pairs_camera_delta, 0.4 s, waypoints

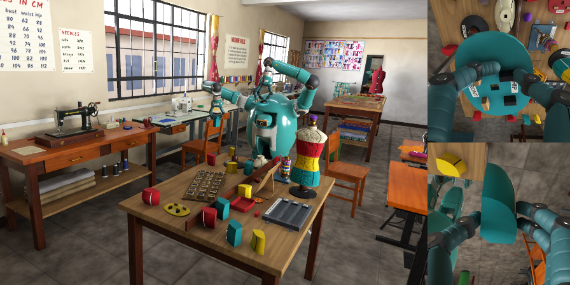R 24 -193 2224, 1 89 45, -94 -15 31, 38, tips 0 -28 145, 12 27 146, -12 29 146. L 324 -287 1923, -14 97 17, 83 21 -51, 32, tips 0 26 145, 12 -7 140, -12 -39 147. Base. Camera 1492, 5 -96 -27

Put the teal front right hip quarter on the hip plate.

R: position x=+0 y=+0 z=+0 rotation rx=-0.1 ry=+0.0 rz=+0.0 grip=-15 thumb thumb_x=+0 thumb_y=+16 thumb_z=-5 index index_x=+0 index_y=-11 index_z=-3 middle middle_x=+0 middle_y=-15 middle_z=-4 | L: position x=-105 y=-39 z=+17 rotation rx=-0.5 ry=+5.2 rz=+2.3 grip=-16 thumb thumb_x=+0 thumb_y=-26 thumb_z=-10 index index_x=+0 index_y=+0 index_z=+0 middle middle_x=+0 middle_y=+42 middle_z=-15 | base forward=+0 left=+0 turn_left=+0.0
